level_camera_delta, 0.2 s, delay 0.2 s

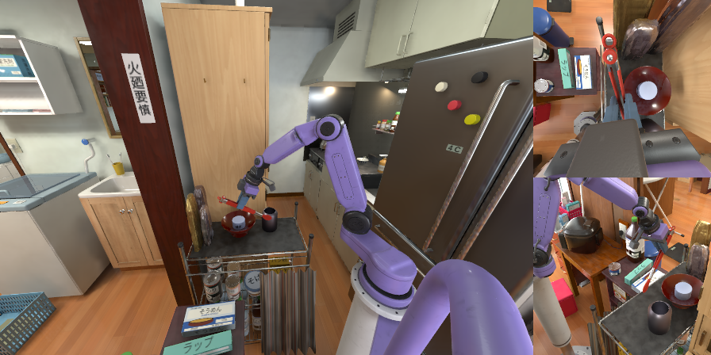R -113 413 645, -45 89 3, -24 -15 96, 12. Camera 647, 0 41 91, 100 0 0

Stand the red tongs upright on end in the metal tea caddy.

R552457553486495532494
